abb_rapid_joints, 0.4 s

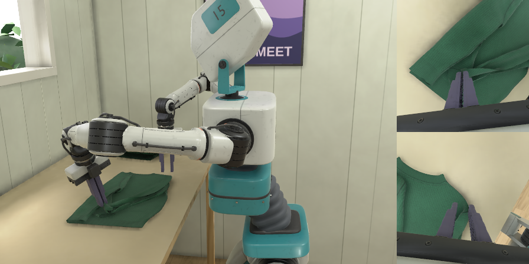R joints 120 56 -121 128 -81 76 -36, 356 -231 848, 0 0 -100, -98 -20 0, 26. L joints 105 34 -111 88 119 -69 12, 486 107 850, -10 -30 -95, -54 -78 30, 3. Torso joints 269. Base. Camera -57 1191 1379, 19 -95 -25, -98 -19 -2
T_ROB_R: MoveAbsJ [119.7,56.2,-121.0,127.6,-80.6,75.7,-35.9], vmax, fine, tool0;
T_ROB_R: g_MoveTo 26.1;
T_ROB_L: MoveAbsJ [104.6,34.0,-111.0,88.3,119.4,-68.7,11.8], vmax, fine, tool0;
T_ROB_L: g_MoveTo 3.3;
Set_torso [268.6];
Set_base [0.0,0.0,0.0];

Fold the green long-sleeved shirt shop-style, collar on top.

T_ROB_R: MoveAbsJ [119.0,45.2,-116.9,124.8,-76.4,74.2,-44.4], vmax, fine, tool0;
T_ROB_R: g_MoveTo 43.1;
T_ROB_L: MoveAbsJ [104.7,34.0,-111.0,88.3,119.4,-68.8,11.9], vmax, fine, tool0;
T_ROB_L: g_MoveTo 1.7;
